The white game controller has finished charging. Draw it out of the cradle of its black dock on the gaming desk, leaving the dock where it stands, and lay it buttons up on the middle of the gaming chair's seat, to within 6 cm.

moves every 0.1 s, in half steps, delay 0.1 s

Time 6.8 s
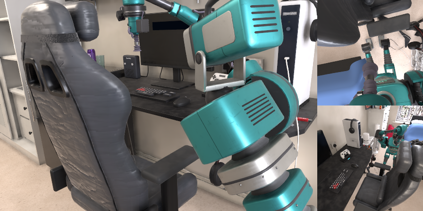C517 R482520457500600500568500573040e539508482

hold
R502506514
R509516536501502499500
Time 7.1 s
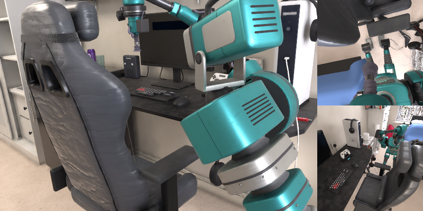C517 R482520458500600500568500573040e539508482

R515526560506506497500
R519532578511512498500
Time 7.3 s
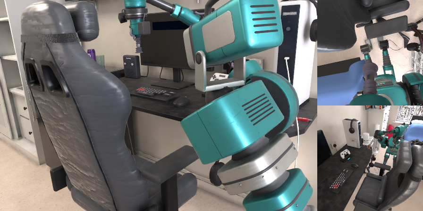C517 R484522463500600501569499572040e541509484

R524534590517516495500
R528536594520520492500e540506525
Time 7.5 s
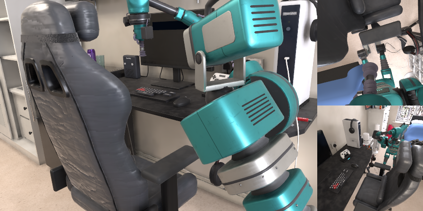C517 R487527475503600508574493567040e546512490

R531534592521522494500e542502521
R534530592521522494500e538506520
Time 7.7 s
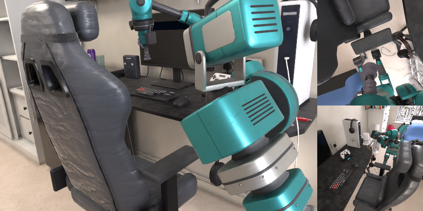C517 R489530483506599513578487562040e548512491

R535530593523522492500e533508518
R537528592523522492500e533510518
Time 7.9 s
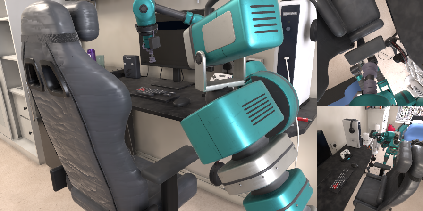C517 R493533493510597521582480554040e553512494

R541526590523522492500
R542526592523524492500
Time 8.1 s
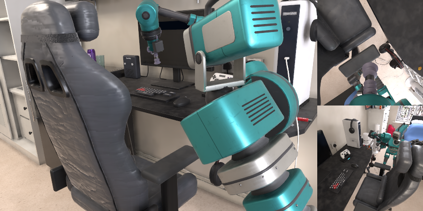C517 R498537503514595528586474544040e557514496

R543526589523522492500
R544526588523522492500
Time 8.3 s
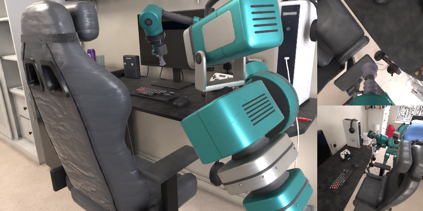C517 R502540513520592534588468534040e560515498

R547524588521522494500
R547524588521522494500
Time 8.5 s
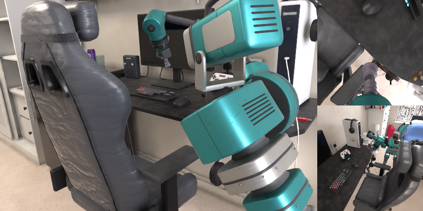C517 R508542523526588540590463523040e563517500

R548524586523522492500
R551524586523522492500
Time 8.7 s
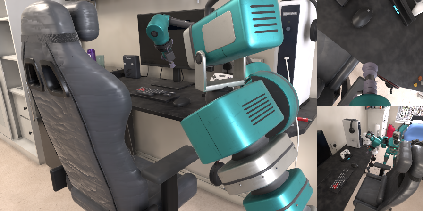C517 R513545533532584544590459512040e566519501

R553522585523522492500
R554522584523522492500
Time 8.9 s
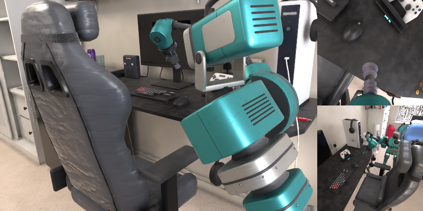C517 R521549545540577549589455498040e569521503

R557524581523522492500
R561524580523522495500
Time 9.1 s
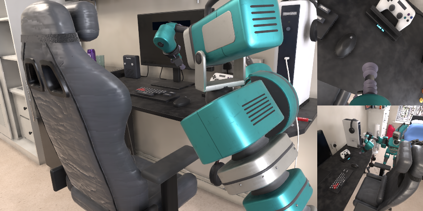C517 R527551554547572551587453487040e570523504

R563524578523522495500e518534516
R564524574523522492500e512538519
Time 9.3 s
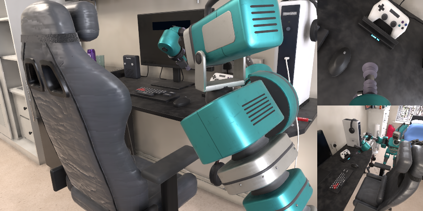C517 R533553561551568553585453478040e571525505

R567526571523522492500
R570528569523520492500
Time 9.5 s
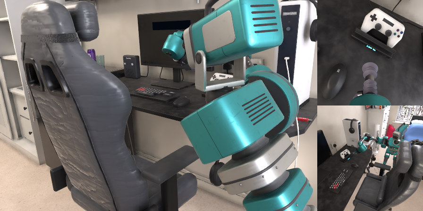C517 R540556569558561553581452467040e573529507

R574530562523520492500
R579532552521522494500e518534510
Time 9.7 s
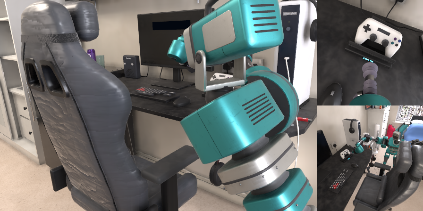C517 R548559576564555553577453456040e574532508

R575530539517516495500
R563528523511508498500
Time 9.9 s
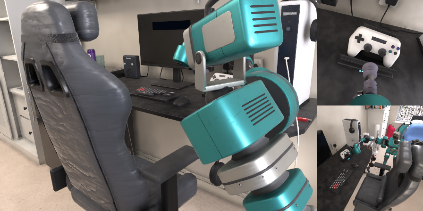C517 R559564582571549552571455446040e577537510

R541518508506504500500
R516508502501502499500
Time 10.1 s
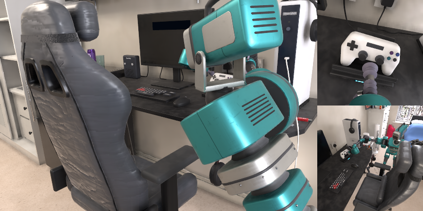C517 R564566583571547552570456443040e581538510

R503502500
hold
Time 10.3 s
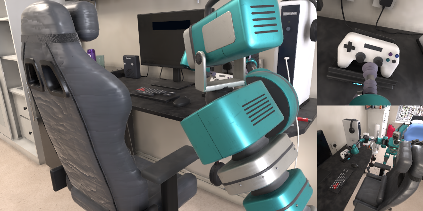C517 R564566583572547551569456443040e581538510

hold
R514506506
R533516515
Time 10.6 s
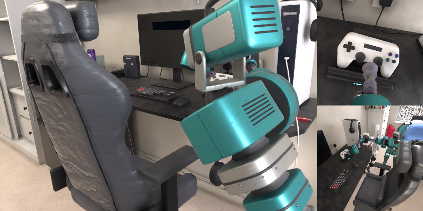C517 R565566583572547551569456443040e581538510

R543524523
R542526527
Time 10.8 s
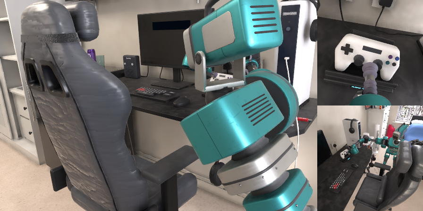C517 R568568585572547551569456443040e582539510

R532520522
R522514515
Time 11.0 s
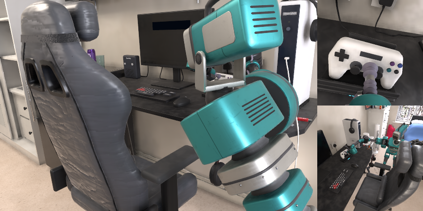C517 R573571588572547551569456443040e584541510

R513508507
R507504504
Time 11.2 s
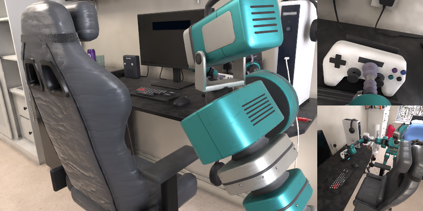C517 R575572590572547551569456443040e584542510

R503502503
hold
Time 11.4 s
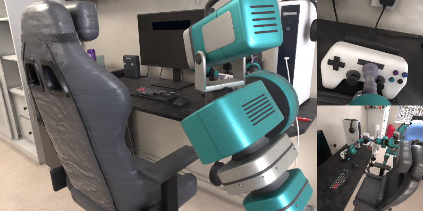C517 R576573590572547551569456443040e584543510

hold
R500500500499500501460
hold
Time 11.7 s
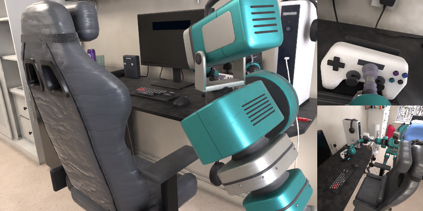C517 R576573590572547551569456443040e584543510

hold
hold
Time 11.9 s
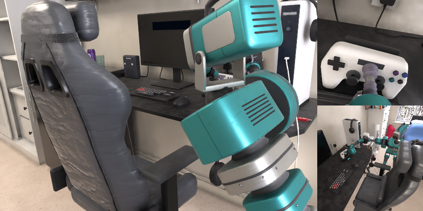C517 R576573590572547551570456443040e585543510

hold
hold
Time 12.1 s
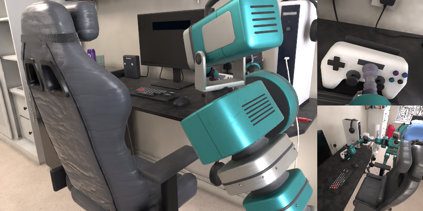C517 R576573590572547551570456443000e585543510

hold
hold
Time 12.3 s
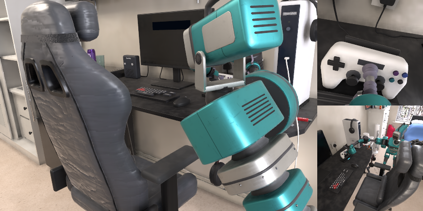C517 R576573590572547551570456443000e585543510

R500492500
R503484500
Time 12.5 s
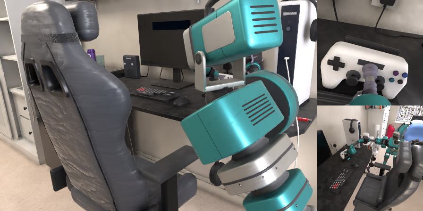C517 R576573590572547551570456443000e585543510

R506472500
R510464502e509496497
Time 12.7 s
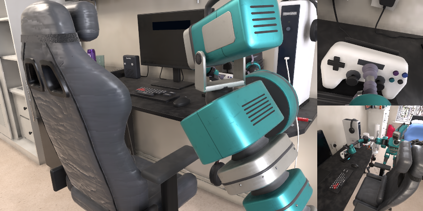C517 R576571590572548551570456443000e585542510

R508456500
R506454497
